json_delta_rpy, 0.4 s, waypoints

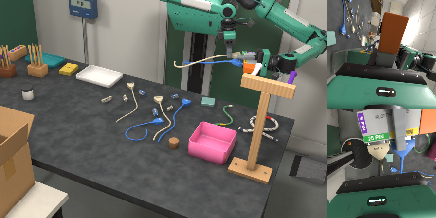R 471 206 242, -5 13 -99, 99 16 -3, 10. L 515 255 236, 20 -98 0, 0 0 100, 26. Camera 2146 279 1003, -82 -17 -54, -23 97 4

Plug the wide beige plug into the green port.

{"right": {"position": {"x": 0.1, "y": 1.5, "z": 2.0}, "rotation": {"roll": 0.7, "pitch": -0.4, "yaw": 1.0}, "grip": 0.00}, "left": {"position": {"x": -2.5, "y": 0.2, "z": 1.0}, "rotation": {"roll": 0.0, "pitch": 0.0, "yaw": -0.7}, "grip": 0.01}}
